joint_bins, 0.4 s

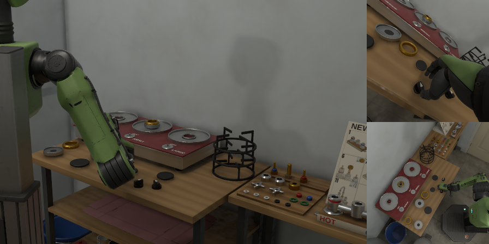R joints -30 33 142 -82 52, 312 -279 861, 0 0 -100, 89 -46 0, 43, tips 15 18 124, 24 75 125, 7 75 125, -10 40 66. Torso joints 726. Base. Camera -1296 -686 1559, 95 11 -30, 12 -99 2

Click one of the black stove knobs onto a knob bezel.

121 121 107 162 111 114 128 128 128 128 128 128 128 128 128 128 128 128 128 128 128 128
